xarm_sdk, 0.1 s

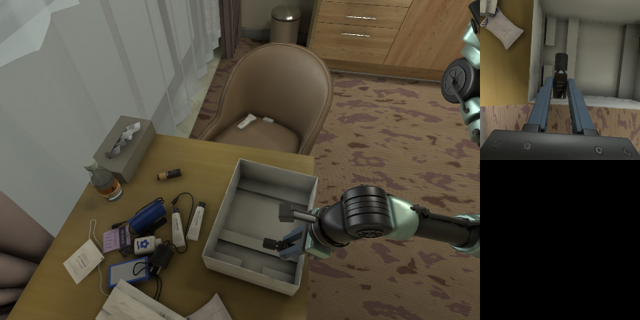R 516 -160 153, 11 -33 -94, -95 -31 0, 23. Camera 726 -122 740, -47 -35 -81, -59 81 -2
arm.set_servo_cartesian([516.1, -160.4, 153.3, -180.0, -20.6, -71.9])
arm.set_gripper_position(243)

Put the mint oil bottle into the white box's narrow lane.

arm.set_servo_cartesian([516.9, -158.5, 152.2, -179.8, -20.6, -71.8])
arm.set_gripper_position(3)
